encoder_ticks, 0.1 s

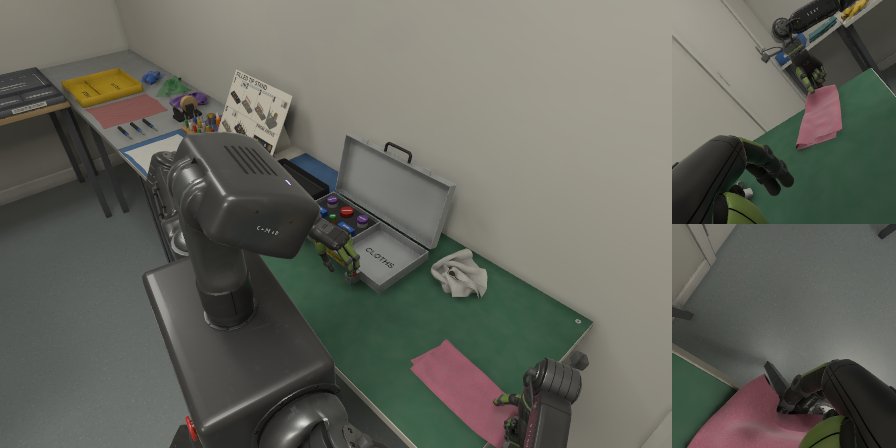R joints 38 30 -39 87 -128 97 -62, 488 -159 33, -7 70 -71, 6 -71 -70, 30, tips 15 23 124, 24 68 126, 7 68 125, -10 40 66, -21 39 60. L joints 92 90 -119 108 150 -39 -92, 374 311 131, 16 -31 -94, -40 85 -35, 50, tips 15 -15 124, 24 -79 125, 6 -79 125, -10 -40 66, -22 -39 60. Torso joints 458. Base. Camera -51 -407 937, 39 68 -62, 86 -52 -2
2480,2391,1599,3042,594,3156,1344,30,15,23,124,24,68,126,7,68,125,-10,40,66,-21,39,60,3094,3070,699,3273,3755,1603,1007,50,15,-15,124,24,-79,125,6,-79,125,-10,-40,66,-22,-39,60,458,0,0,2048

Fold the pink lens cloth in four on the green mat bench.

2479,2393,1598,3043,592,3154,1344,21,15,27,124,24,62,126,7,63,125,-10,40,66,-21,39,60,3094,3070,699,3273,3755,1603,1007,49,15,-14,124,24,-79,125,6,-80,125,-10,-40,65,-21,-39,60,458,0,0,2048
